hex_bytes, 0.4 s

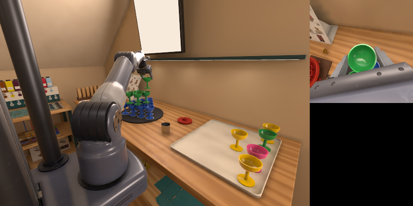R -65 149 1173, 21 76 62, 94 0 -33, 70. Base. Camera 445, -1 30 95, 100 2 0

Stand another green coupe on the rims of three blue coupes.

5CF76EAC58187FA7E069F800800800
